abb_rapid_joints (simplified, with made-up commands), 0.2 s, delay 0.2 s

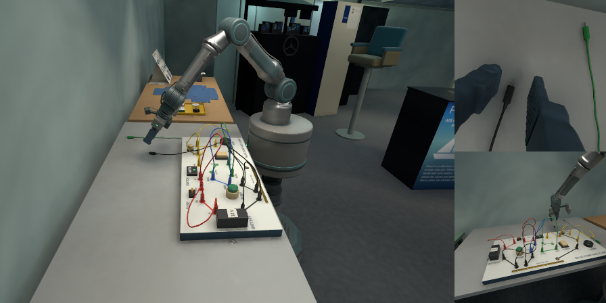R joints -45 44 96 -56 35 -94, 578 375 91, 53 -15 -83, 3 -98 19, 35. Torso joints 192. Base. Camera 5 1490 629, 17 -88 -44, -97 -22 7
MoveAbsJ [-44.7,44.0,96.2,-56.4,35.1,-94.0], v10, fine, tool0;
g_MoveTo 34.6;
Set_torso [191.9];
Set_base [0.0,0.0,0.0];

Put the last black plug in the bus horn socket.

MoveAbsJ [-45.8,42.4,108.6,-101.2,33.0,-53.5], v1000, fine, tool0;
Set_base [0.0,-0.3,0.0];
